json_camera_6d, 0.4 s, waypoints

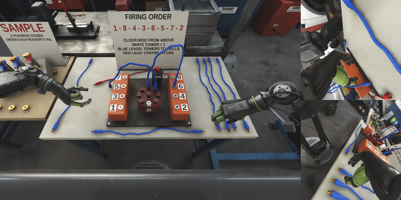R 320 97 554, 1 53 84, -100 0 1, 40, tips 15 19 124, 24 74 125, 6 74 125, -10 40 66, -21 39 59. L -312 -23 614, 78 -12 62, -37 -88 29, 46, tips 15 -16 125, 24 -77 126, 6 -78 125, -10 -40 66, -22 -39 60. Base. Head 0 57. Camera 1430, 0 -54 -84
{"right": {"position": [0.320, 0.097, 0.554], "rotation": [-0.003, 0.845, -0.535, -1.000, 0.001, 0.008], "gripper": 0.040, "thumb": [0.015, 0.019, 0.124], "index": [0.024, 0.074, 0.125], "middle": [0.006, 0.074, 0.125], "ring": [-0.010, 0.040, 0.066], "little": [-0.021, 0.039, 0.059]}, "left": {"position": [-0.312, -0.023, 0.614], "rotation": [-0.510, 0.450, 0.733, -0.367, -0.885, 0.288], "gripper": 0.046, "thumb": [0.015, -0.016, 0.125], "index": [0.024, -0.077, 0.126], "middle": [0.006, -0.078, 0.125], "ring": [-0.010, -0.040, 0.066], "little": [-0.022, -0.039, 0.060]}, "base": [0.000, 0.000, 0.000], "head": [0.000, 0.999]}

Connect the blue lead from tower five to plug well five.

{"right": {"position": [0.321, 0.097, 0.554], "rotation": [-0.003, 0.845, -0.535, -1.000, 0.001, 0.007], "gripper": 0.040, "thumb": [0.015, 0.019, 0.124], "index": [0.024, 0.075, 0.125], "middle": [0.006, 0.074, 0.125], "ring": [-0.010, 0.040, 0.066], "little": [-0.021, 0.039, 0.059]}, "left": {"position": [-0.254, -0.072, 0.665], "rotation": [-0.451, 0.240, 0.860, -0.303, -0.947, 0.106], "gripper": 0.046, "thumb": [0.015, -0.016, 0.125], "index": [0.024, -0.077, 0.126], "middle": [0.006, -0.078, 0.125], "ring": [-0.010, -0.040, 0.066], "little": [-0.022, -0.039, 0.060]}, "base": [0.000, 0.000, 0.000], "head": [0.000, 0.999]}
